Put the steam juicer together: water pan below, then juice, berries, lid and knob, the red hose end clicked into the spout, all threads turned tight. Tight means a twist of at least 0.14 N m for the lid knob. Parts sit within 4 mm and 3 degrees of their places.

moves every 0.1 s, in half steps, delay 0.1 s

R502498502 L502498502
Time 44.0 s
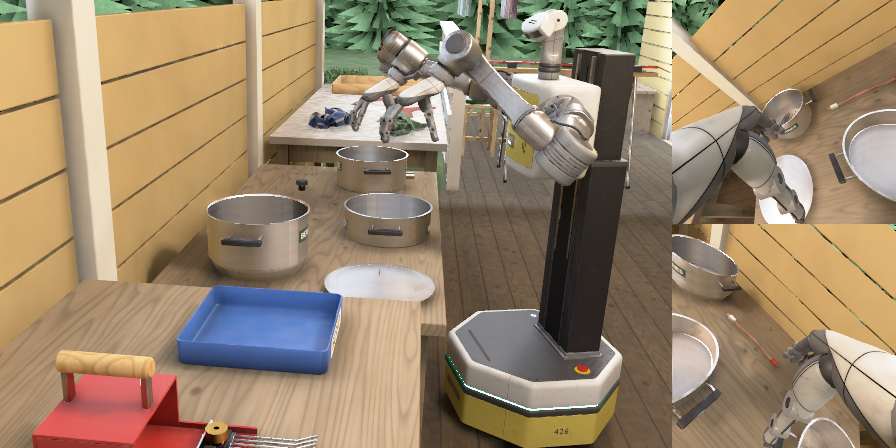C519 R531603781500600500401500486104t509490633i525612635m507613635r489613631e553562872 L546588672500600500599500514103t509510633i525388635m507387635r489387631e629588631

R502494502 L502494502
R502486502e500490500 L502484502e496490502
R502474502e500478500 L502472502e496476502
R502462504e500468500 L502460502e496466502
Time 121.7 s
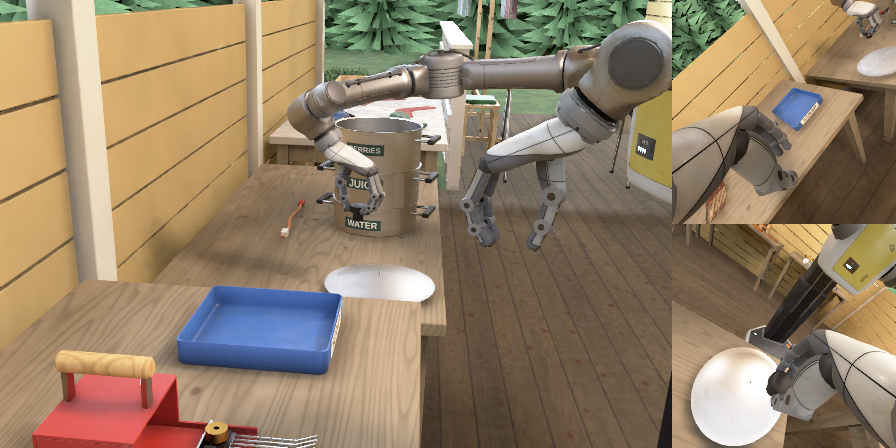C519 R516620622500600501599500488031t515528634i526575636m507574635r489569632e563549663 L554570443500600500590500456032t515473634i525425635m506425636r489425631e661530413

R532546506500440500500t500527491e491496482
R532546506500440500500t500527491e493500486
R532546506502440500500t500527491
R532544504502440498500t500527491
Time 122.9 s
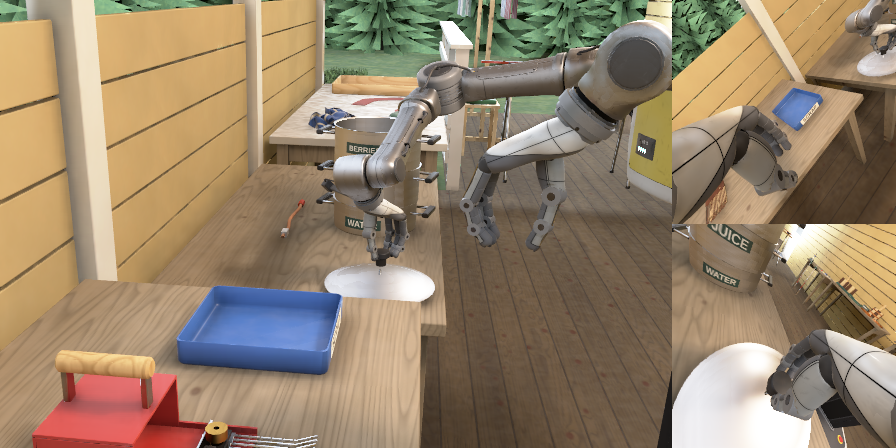C519 R529645624501600501572499570031t515527634i525575635m507574635r489569632e563557661 L554570443500600500590500456032t515473634i525425635m506425636r489425631e661530413

R502498502t499527491
Rt499527491
R500504500500500502500t499527491
R500510500t499527491
R500512502t499527491
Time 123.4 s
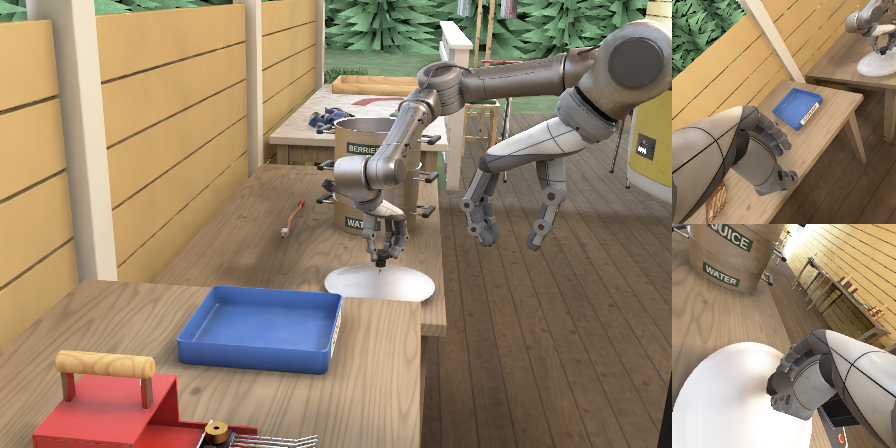C519 R528646624500600501572499569031t515527634i525575635m507574635r489569632e563557661 L554570443500600500590500456032t515473634i525425635m506425636r489425631e661530413

R500508502t499527491e498502492
R502508502t499527491e495500490
R502508502t499527491
R502508502t499527492
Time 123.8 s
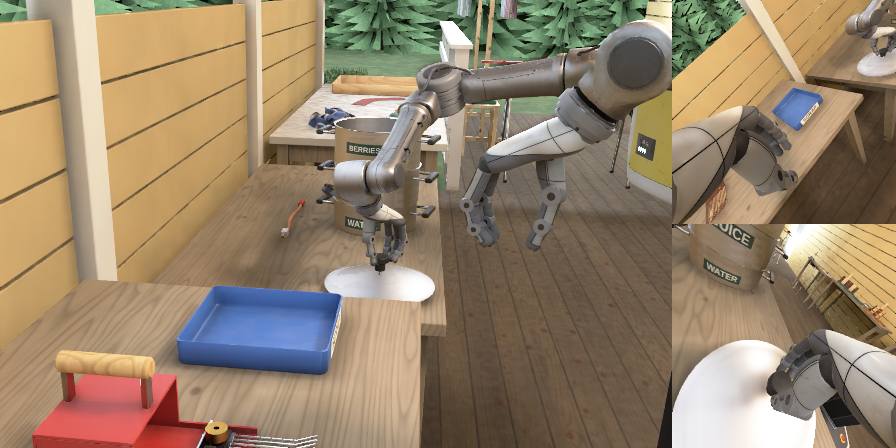C519 R528648624500600501572499569031t515527634i525575635m507574635r489569632e563558660 L554570443500600500590500456032t515473634i525425635m506425636r489425631e661530413

R502506502t499527492
R502506502t499527491
R502506502t499527491
R502506502t499527491
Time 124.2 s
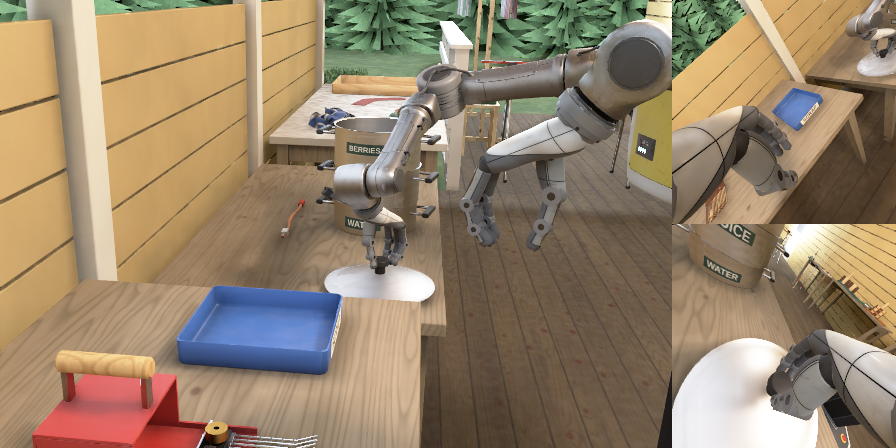C519 R528650624500600501572499569031t515527634i525575635m507574635r489569632e563559660 L554570443500600500590500456032t515473634i525425635m506425636r489425631e661530413

R502504502t499527492
Rt499527492
Rt499527492
Rt499527491
Rt499527491
R502504502500502500500t499527491
R502504502500516500500t498527492m501492498
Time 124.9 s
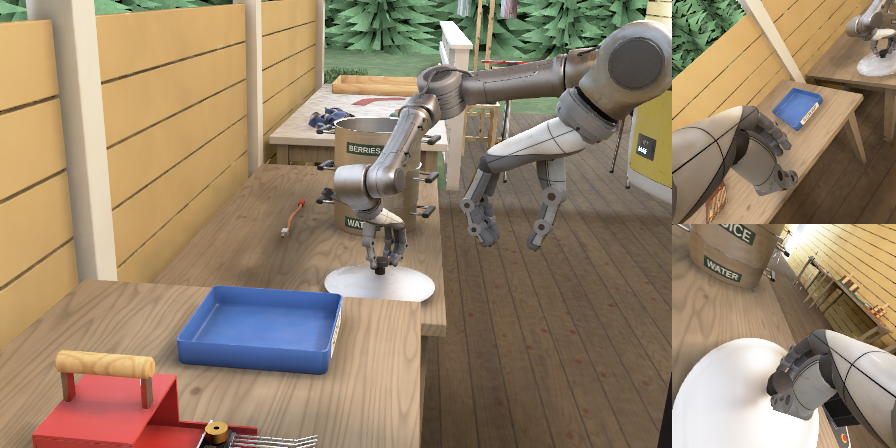C519 R528650624500600502572499569031t515527634i525575635m507574635r489569632e563559660 L554570443500600500590500456032t515473634i525425635m506425636r489425631e661530413

R502504502500532500500t498527492
R502504502498554502500t498527492m500492498
R502506504498574502500t498527491
R502506504498592500500t498527491
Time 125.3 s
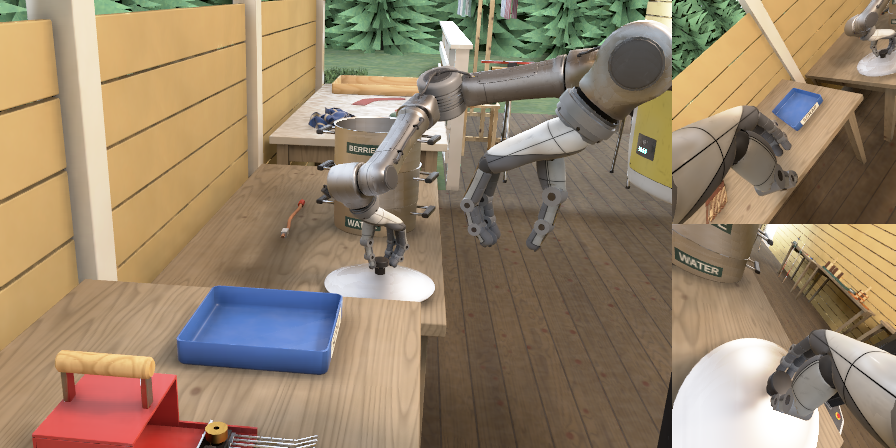C519 R528650624499600501589500546031t515527634i525574635m507574635r489569632e564561661 L554570443500600500590500456032t515473634i525425635m506425636r489425631e661530413

R502504502498602500500t498527492i498482495e513508525
R502504502498608502500t498527491
R502504502498610502500t498528491
R502504502498610502500t498528491e537498564
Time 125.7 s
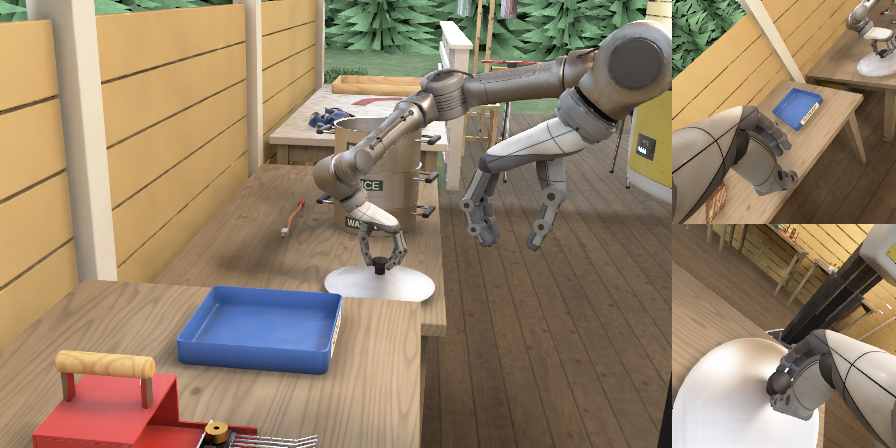C519 R528650624499600502597501474031t515527634i526574635m507574635r489569632e569561670 L554570443500600500590500456032t515473634i525425635m506425636r489425631e661530413

R502504502498610502500t498528491m500493498
R502504502498610502500t498528491
R504504502498610502500t498528491e558480575
R504504504496610502500t499528491
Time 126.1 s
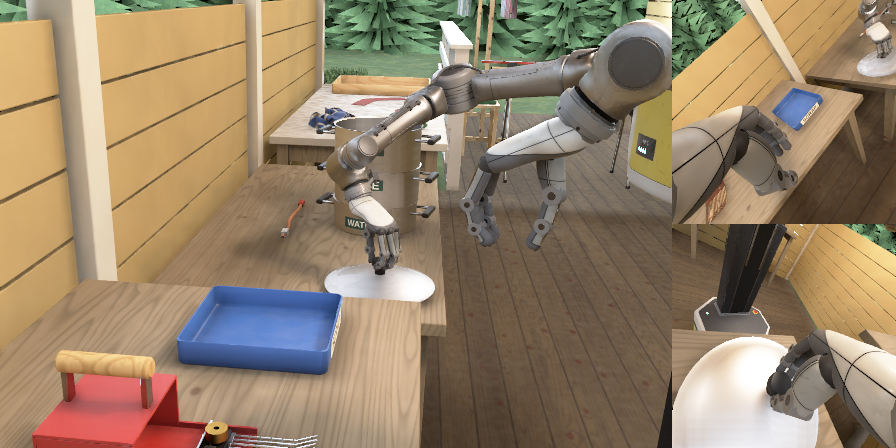C519 R528650624499600503550503413031t515527634i526574635m507574635r489569632e579558686 L554570443500600500590500456032t515473634i525425635m506425636r489425631e661530412

R504506504498608502500t499528491e547462556
R504504502498588502500t499528491
R504504502498566502500t499528491e511460515
R502506502498552502500t499528491
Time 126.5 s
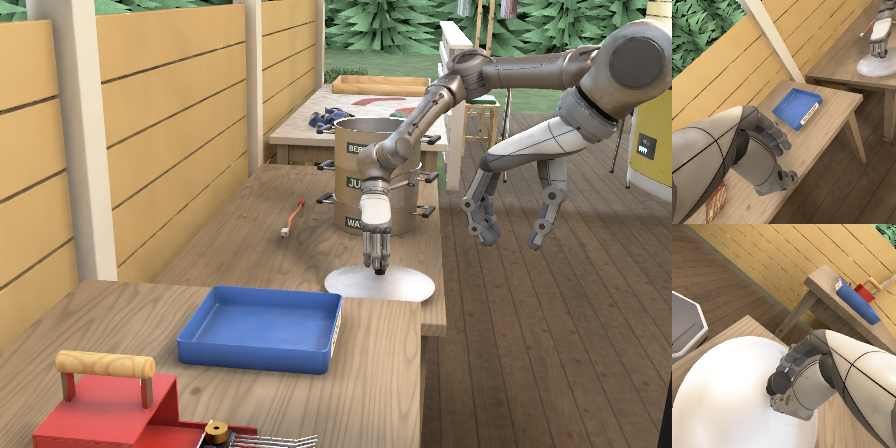C519 R528650624500600502483502401031t515527634i526574635m507574635r489569632e586549695 L554570443500600500590500456032t515473634i525425635m506425636r489425631e661530412

R504504500498548502500t499528491e515494513
R506504498498550500500t499528491e542546530
R506506498498558500500t499528491
R506504502500566502500t499528491
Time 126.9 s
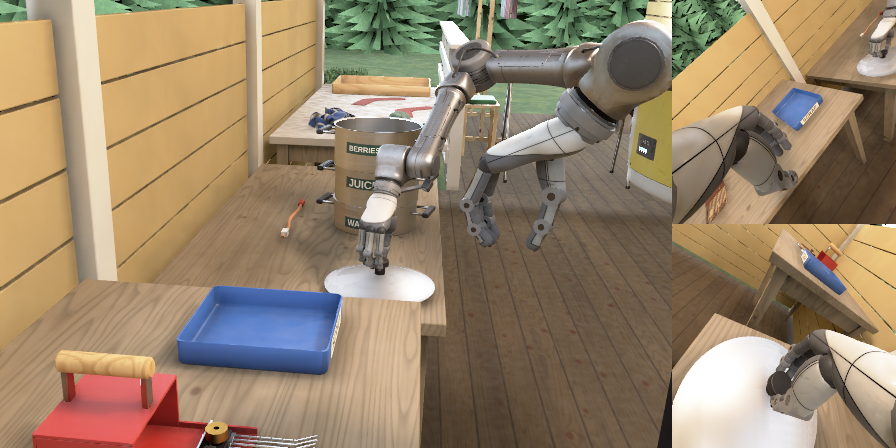C519 R528650624501600502449502414031t515527634i526574635m507574635r489569632e593555700 L554570443500600500590500456032t515473634i525425635m506425636r489425631e661530412

R504504502500574504500t499528491
R502506500500590504500t499528491
R502504502498604504500t499528491
R502504502498610504500t499528491e514606463
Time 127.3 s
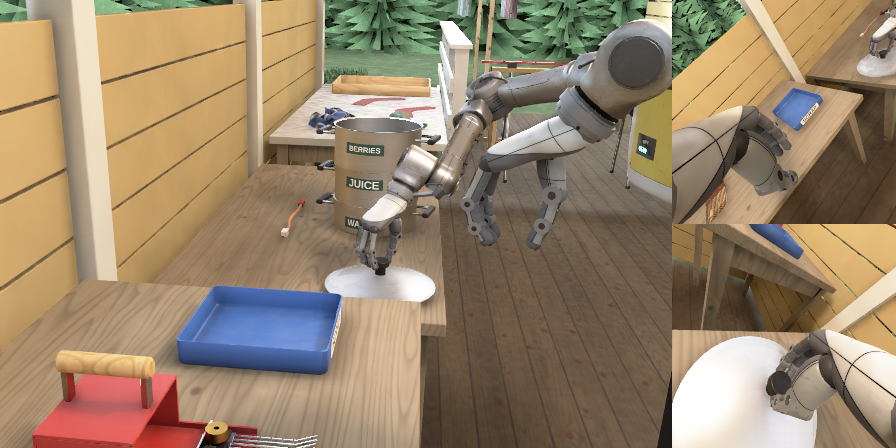C519 R528650624500600502410501456031t515527634i526574635m507574635r489569632e603576701 L554570443500600500590500456032t515473634i525425635m506425636r489425631e661530412

R500504500500606502500t499528491
R500504500500592502500t499528491
R502504500500568502500t499528491
R502504502502538502500t499528491
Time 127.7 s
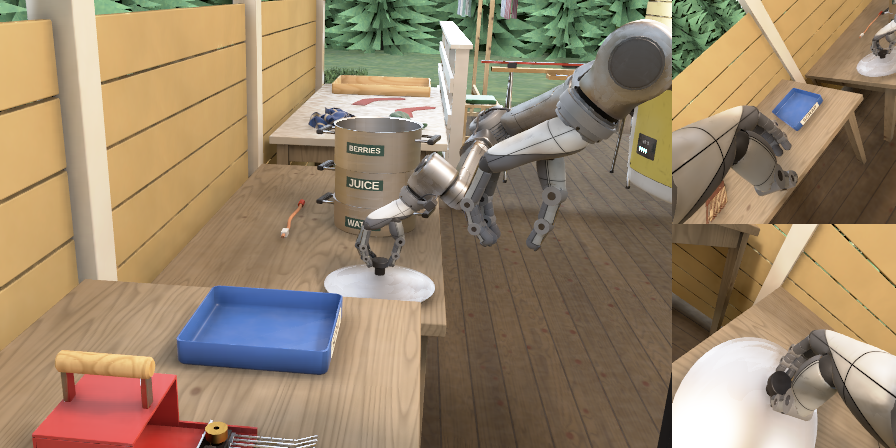C519 R528650624499600500403499525031t515527634i526574635m507574635r489569632e602592691 L554570443500600500590500456032t515473634i525425635m506425636r489425631e661530413

R502504502t499528491
Rt499528491
Rt499528491
Rt499518495i498488497m500495498
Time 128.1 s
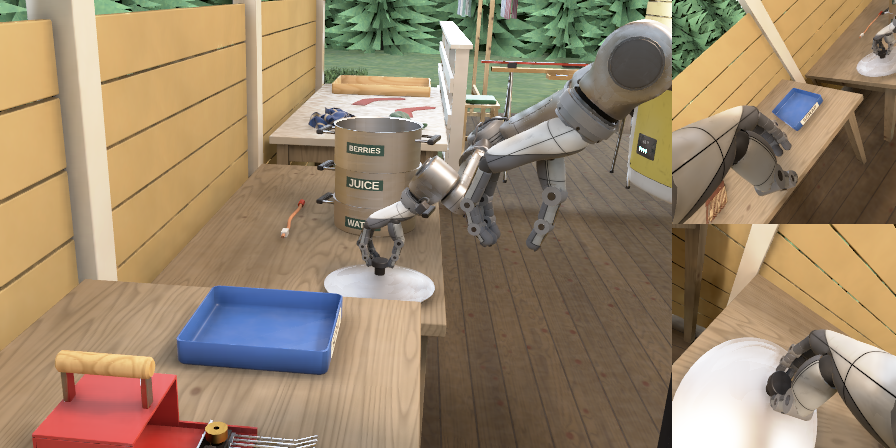C519 R528650624499600502406499535031t515527634i526574635m507574635r489569632e601594690 L554570443500600500590500456032t515473634i525425635m506425636r489425631e661530412

R502500502500496500500t500504499i499497499m500499499
R502498502500490500500t500499500i500501500m500501500
R502498502500482500500r500501500e499478514
R502498502500472498500i500501500m500501500r500502500
R502498502500454498500t500499500m500501500r500502500
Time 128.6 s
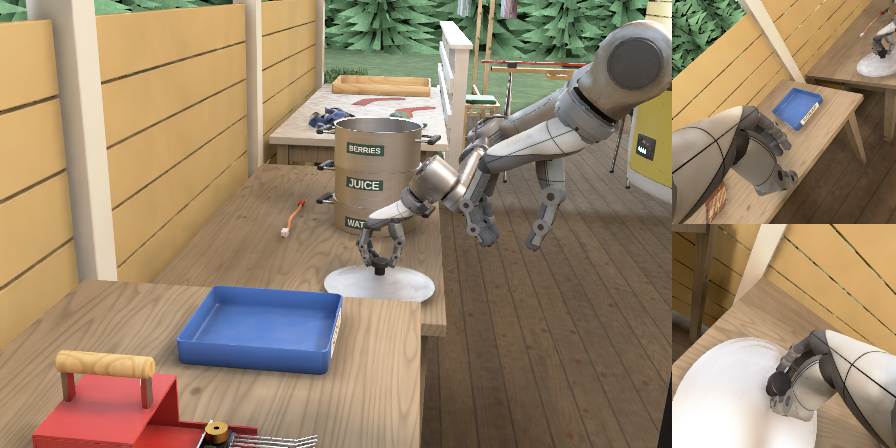C519 R528650624499600502403499525035t514525634i526576636m507576635r489569632e602590693 L554570443500600500590500456032t515473634i525425635m506425636r489425631e661530413

R502500502500434500500t500497500i500503500m500504500r500504500
R502500502498412500500t499493500i500507500m500507500r500510500
R502498502498396498500t499493500i499508500m500507500r500513500e496406540
R502496502498388498500t499496500i499504500
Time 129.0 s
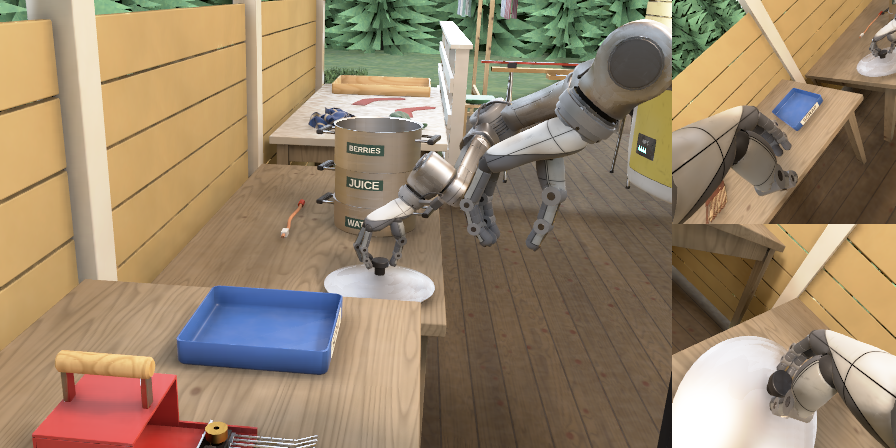C519 R529650624500600502404500473045t514520634i526582636m507581635r489577632e603576701 L554570443500600500590500456032t515473634i525425635m506425636r489425631e661530412

R500496502498396498500m499501500
R498496502498420498500
R498494502498438498500
R500496502498446498500
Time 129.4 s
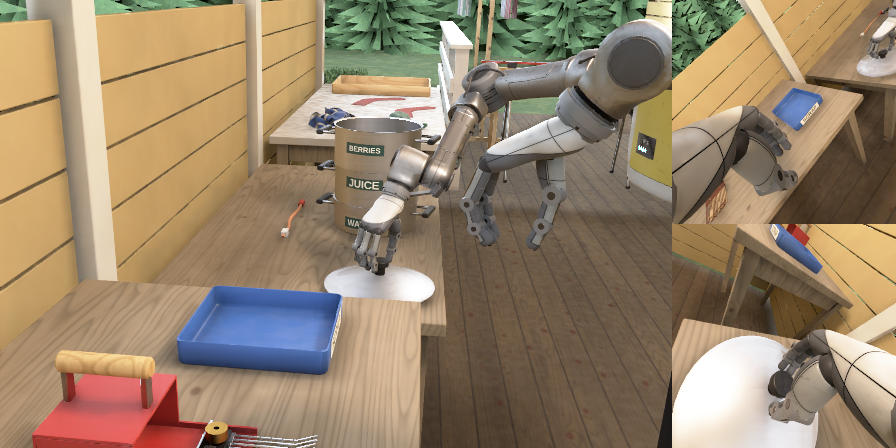C519 R528650624500600502442502419050t513517634i525584636m506584635r489584632e593555700 L554570443500600500590500456032t515473634i525425635m506425636r489425631e661530412

R498496504500450500500e442436461
R500496502502448500500e464488472
R504496498502440498500e487536485
R506496498500436496500
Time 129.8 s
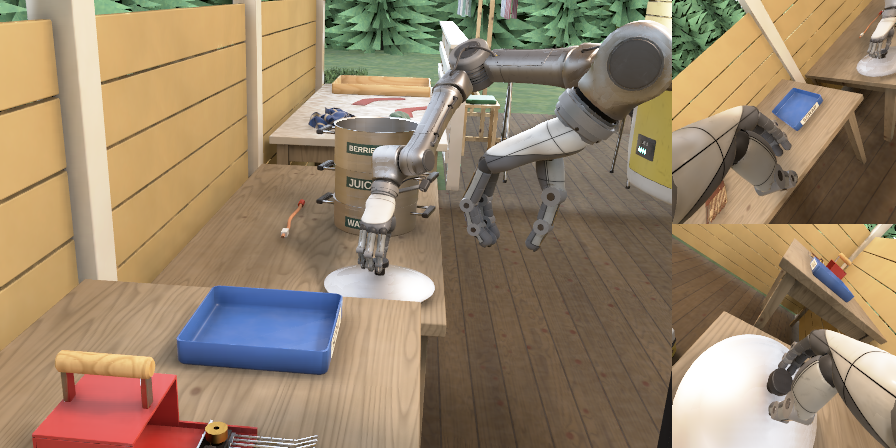C519 R528650625498600502477502403050t513517634i525584636m506584635r489584632e586550695 L554570443500600500590500456032t515473634i525425635m506425636r489425631e661530413

R504498500500426496500
R502498498500408496500
R502496496500396496500e440536429
R504498496502390496500
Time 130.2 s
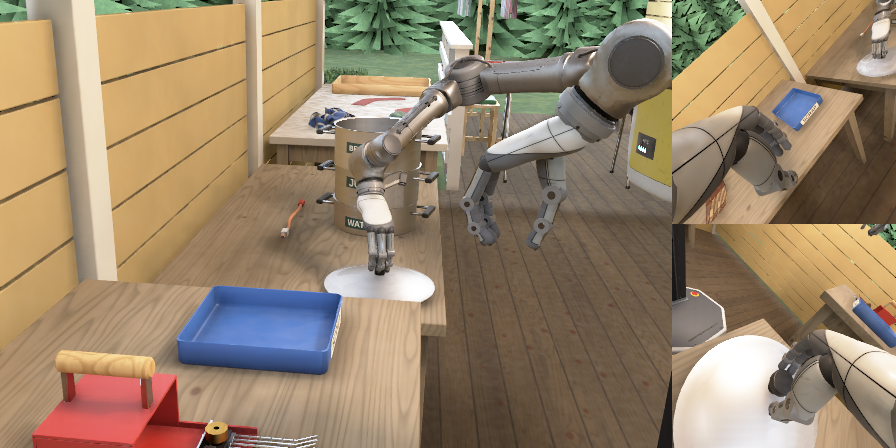C519 R528650625498600501535502406050t513517634i525584636m506584635r489584632e579559686 L554570443500600500590500456032t515473634i525425635m506425636r489425631e661530412

R502496498502388498500
R504496498502388496500e441516411
R504496500504388496500
R502498500504388498500e454496420
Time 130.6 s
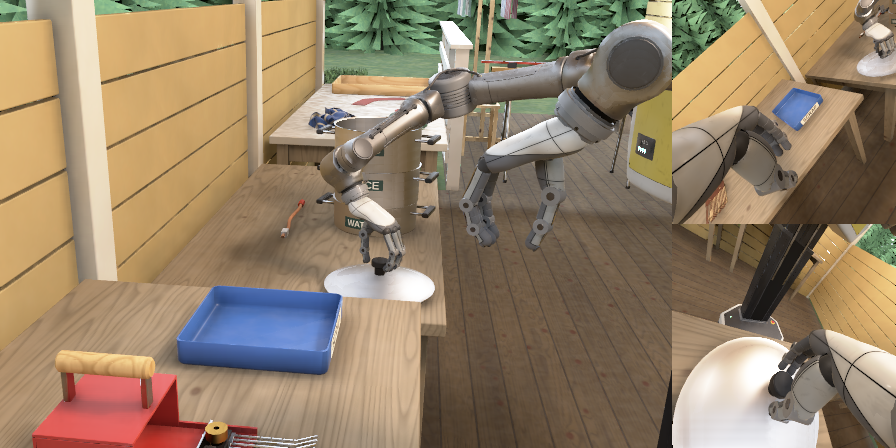C519 R528650624499600500592501460050t513517634i525584636m506584635r489584632e569562670 L554570443500600500590500456032t515473634i525425635m506425636r489425631e661530413

R502498500504388498500
R502496500504388498500e473492447
R502498500502398498500
R502498500502412498500
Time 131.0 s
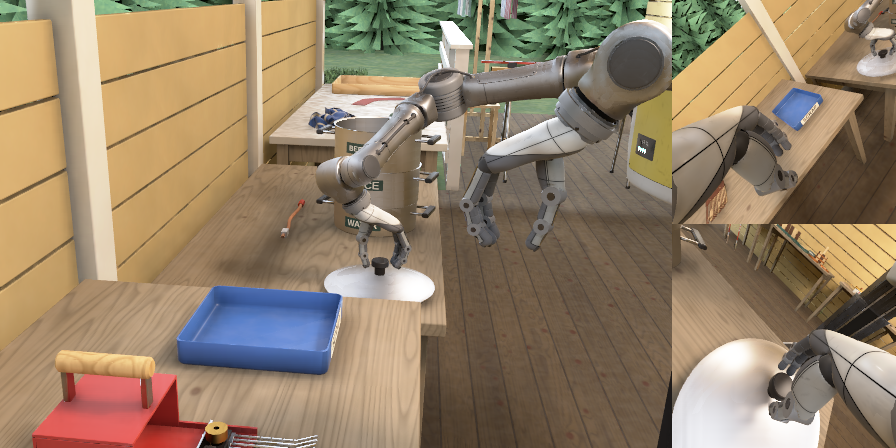C519 R528650624499600501592500539050t513517634i525584636m506584635r489584632e563560661 L554570443500600500590500456032t515473634i525425635m506425636r489425631e661530413

R502498500502438500500
R502498500502468500500
hold
hold
